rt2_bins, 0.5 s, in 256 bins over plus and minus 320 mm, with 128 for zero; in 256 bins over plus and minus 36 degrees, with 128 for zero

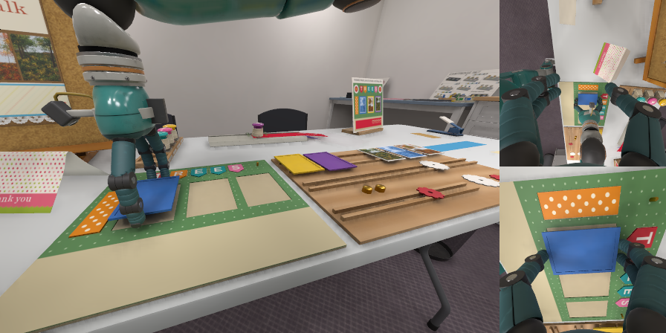R 438 74 789, 0 0 -100, 100 1 0, 101, tips 0 -60 145, 12 58 147, -12 59 147. L 399 294 1045, 1 0 -100, 100 0 1, 67, tips 0 43 146, 12 -41 146, -12 -41 146. Base. Head -14 24. Camera 183 -23 928, 89 -23 -41, -25 -97 0

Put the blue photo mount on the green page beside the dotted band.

0 128 129 125 129 130 130 80 128 128 128 128 128 128 128 128 128 128 128 128 128 128 128 118 128 128 128 128 128 128 128 128 128 128 128 128 128 128
